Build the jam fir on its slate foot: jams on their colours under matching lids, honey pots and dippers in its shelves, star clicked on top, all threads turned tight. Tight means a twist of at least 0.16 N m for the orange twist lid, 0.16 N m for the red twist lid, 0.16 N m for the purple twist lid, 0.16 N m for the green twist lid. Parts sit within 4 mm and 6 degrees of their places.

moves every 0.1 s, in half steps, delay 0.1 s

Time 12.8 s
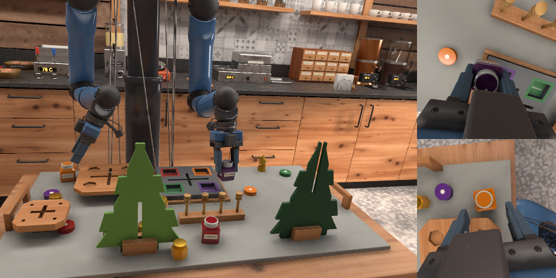C520 R395614491455588483465500594066e375574565 L516612480508597477405501469045e493576569

L445530509499518501500
L475540504499508501500
L494534500
L500516500
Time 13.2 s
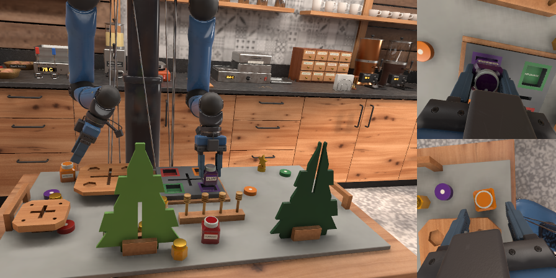C520 R395614491455588483465500594066e375574565 L508619482506597476403500477045e492576573

hold
hold
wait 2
L501504501
L501512501501500501500
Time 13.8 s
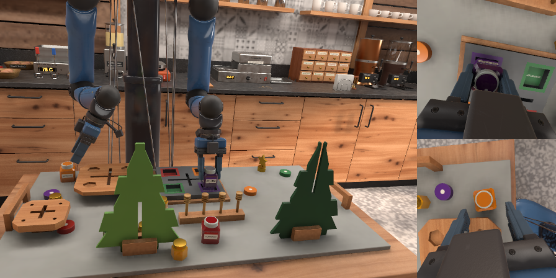C520 R395614491455588483465500594066e375574565 L509620481506597476403500477045e492576574

L500518500
L500520500
L500518500
L500514500
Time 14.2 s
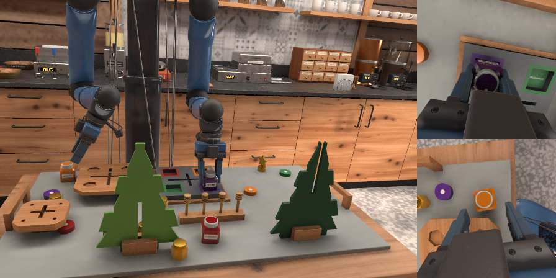C520 R395614491455588483465500594066e375574565 L509624482505597476403500477045e491576574

hold
hold
R490520496 L500502500500500500521
R480540489
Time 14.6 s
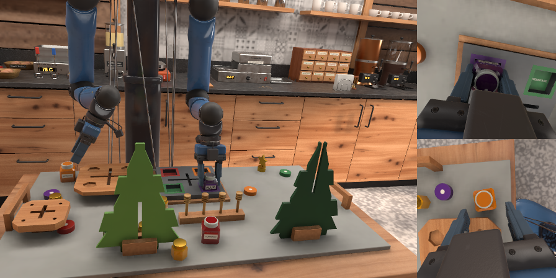C520 R395614491455588483465500594066e375574565 L509625481506597476403500477045e491576574

R474548487
R476544488
R481536491
R487524493
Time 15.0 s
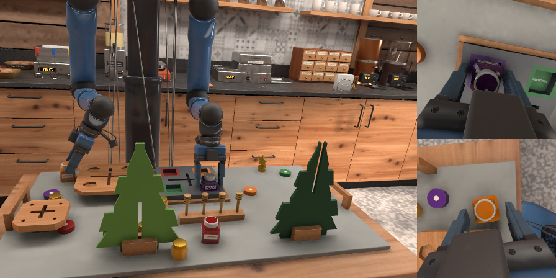C520 R390625488455588483465500594066e376573567 L509626481506597476403500476066e491576574

R494512497
hold
hold
hold
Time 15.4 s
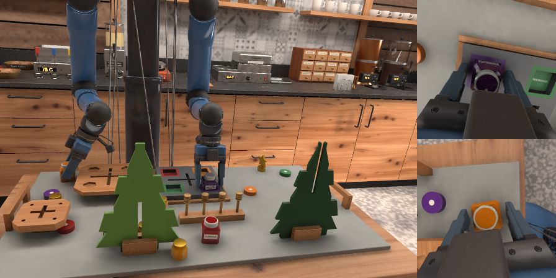C520 R389627488455588483465500594066e376573568 L509626481505597476403500476066e491576574

R500500500500500500460
R499500501500500500460
R499500501500500500460
R500498500500500500460
R500500500500500500490
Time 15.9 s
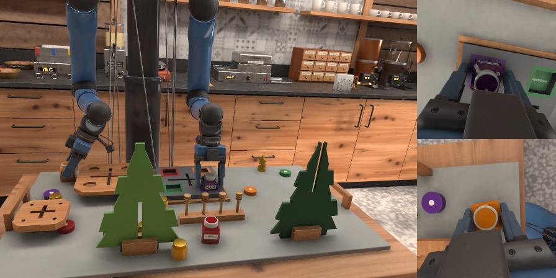C520 R389627488455588483465500594046e376573568 L509626481505597476403500476066e491576574

R499502499500500500490
R499490499500500500490 L499488504
R499468499500500500490 L497466509
R503448500500498500500 L498448511
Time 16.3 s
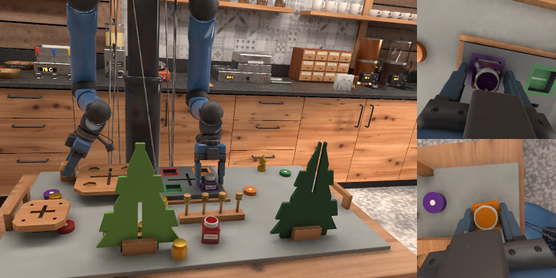C520 R389625488455588483465500594046e376573568 L509624482505597476403500476066e491576574

R507436501503496500500 L498436514
R524436504510482495500 L503440500500502500500
R550442506518460492500 L513456477
R574454509525438488500 L525472447501504501500
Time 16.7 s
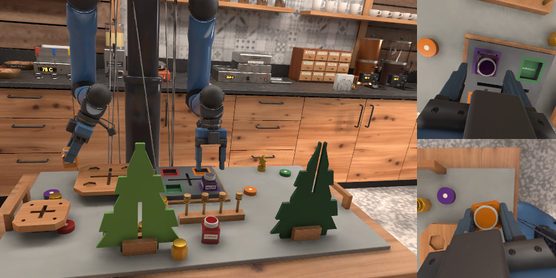C520 R394610489461590483450495587046e377574565 L509610482505597476403500477066e492576571

R594472514529422484500 L539482418501506501500
R605490517529412481500 L547488401500506500500
R611504519526408478500 L551490397500508500500
R614508519522408474500 L551490397500508500500
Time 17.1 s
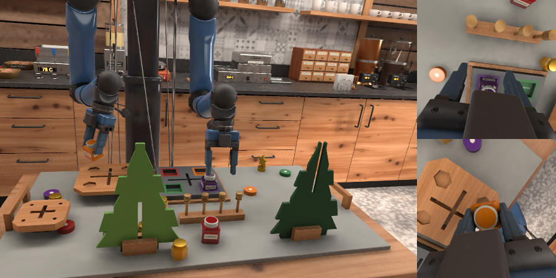C520 R416607492484598485408491538046e378575560 L519607462503597477402499482066e498572550

R615508521516408474500 L551490397500510500500
R617506522509406473500 L551494399499512499500
R618504523503406473500 L548496405499512499500
R620504525498406470500 L540498422499510499500
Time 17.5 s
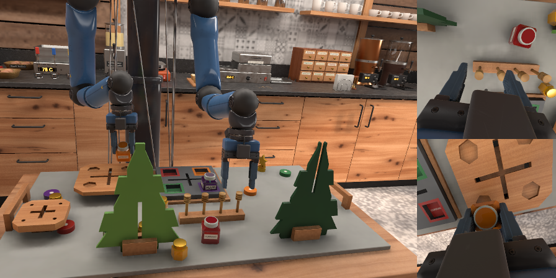C520 R438609496509599491403506478046e380575557 L529606442502597477401499490066e504565533

R622504525495406468500 L528500444496506499500
R622504528490410463500 L515500470496504499500
R624504532485414458500 L505498489
R621504532480418460500
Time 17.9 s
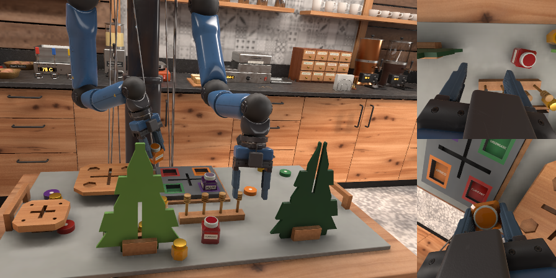C520 R468610503540592502451523416046e385576551 L534606432501597475400500494066e509557522

R620504528475424468500
R612504524474432478500
R604506521476440491500
R587512519476452499500
